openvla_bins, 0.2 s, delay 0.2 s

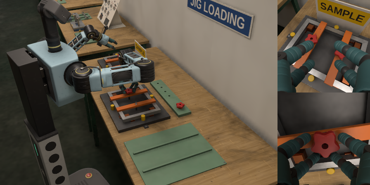R -59 -18 1688, 5 84 54, -97 16 -16, 42, tips 18 -28 132, 19 30 132, -19 19 130, -19 -15 130. L -181 -325 1946, 55 23 80, 72 34 -60, 31, tips 19 24 131, 19 -24 131, -19 -24 131, -19 27 131. Base. Camera 966, -4 -84 -54

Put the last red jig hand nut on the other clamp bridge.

128 128 128 128 128 128 115 128 128 128 128 127 128 128 128 128 128 128 128 128 128 128 128 128 128 71 128 128 128 128 128 128 128 128 128 128 128 128 128 128 128
